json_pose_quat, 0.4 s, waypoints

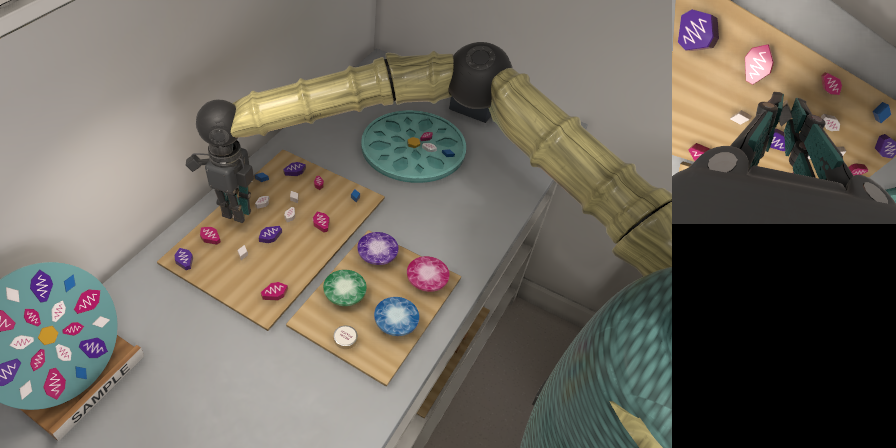R 909 -2 871, -1 0 -100, 30 -95 0, 14. Base. Camera 142 542 1823, 45 -51 -74, -75 -66 0
{"arm": {"position": [0.909, -0.002, 0.871], "rotation": [0.001, 0.989, 0.150, -0.007], "gripper": 0.014}, "base": [0.000, 0.000, 0.000]}

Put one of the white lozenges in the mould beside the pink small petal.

{"arm": {"position": [0.874, -0.149, 0.902], "rotation": [-0.001, 0.961, 0.275, -0.006], "gripper": 0.000}}
